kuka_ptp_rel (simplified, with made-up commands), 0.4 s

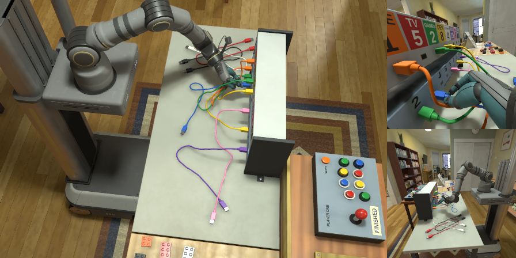R joints -12 61 22 94 76 -71 32, 564 103 86, 81 -1 -58, -1 -100 0, 0, tips 11 33 105, 13 48 107, 5 36 59. Torso joints 583. Base. Camera 491 -824 1262, -6 51 -86, 99 12 0

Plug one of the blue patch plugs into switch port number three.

PTP_REL {A1 -0.13, A2 0.66, A3 -0.01, A4 -1.65, A5 0.24, A6 0.20, A7 -1.09}
SET_middle({middle_x 0.0, middle_y 0.1, middle_z -3.5})
